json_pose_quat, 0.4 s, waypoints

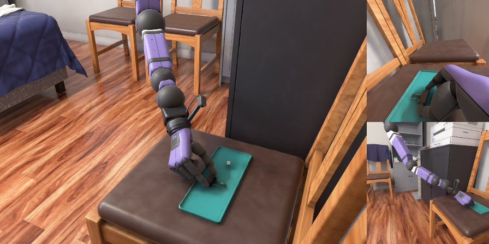R 483 -511 498, 74 0 -68, 0 -100 0, 16, tips 15 19 122, 15 68 123, 7 33 71, -8 29 64, -17 31 56. Base. Camera 668 -1035 1002, -37 77 -53, 90 43 0
{"arm": {"position": [0.483, -0.511, 0.498], "rotation": [0.000, -0.916, 0.003, -0.402], "gripper": 0.016, "thumb": [0.015, 0.019, 0.122], "index": [0.015, 0.068, 0.123], "middle": [0.007, 0.033, 0.071], "ring": [-0.008, 0.029, 0.064], "little": [-0.017, 0.031, 0.056]}, "base": [0.000, 0.000, 0.000]}

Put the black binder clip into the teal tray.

{"arm": {"position": [0.479, -0.509, 0.525], "gripper": 0.036, "thumb": [0.015, 0.009, 0.122], "index": [0.015, 0.085, 0.123], "middle": [0.007, 0.034, 0.081], "ring": [-0.008, 0.030, 0.074], "little": [-0.018, 0.032, 0.066]}}
